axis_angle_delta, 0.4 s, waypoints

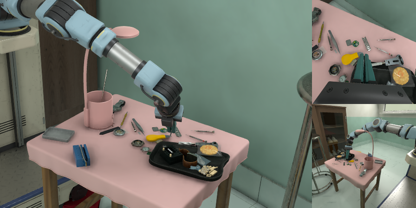R 362 -759 48, 47 32 -82, 55 -83 -1, 3. Camera -632 -1684 825, 63 63 -45, 72 -69 4

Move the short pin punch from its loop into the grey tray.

position: -10.1 9.3 3.0; rotation: -0.50 0.05 0.86 18.0; gripper: 0.0
